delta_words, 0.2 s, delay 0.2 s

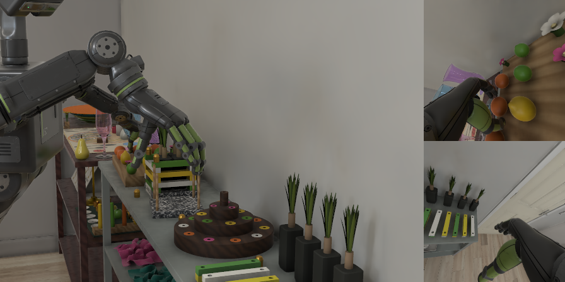R -77 261 1106, 0 100 0, 97 0 -24, 96, tips 15 -12 123, 21 106 124, 4 106 125, -13 107 122, -28 104 102. L -287 511 2449, -16 92 37, -65 18 -74, 53, tips 15 -13 124, 24 -80 126, 7 -81 125, -10 -40 66, -21 -39 60. Base. Camera 580, 0 19 98, 100 -1 0

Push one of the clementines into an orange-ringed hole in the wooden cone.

R right 0 L right 0 close 3t500495500i500504500m500504500r500500501l500500500 B500500500
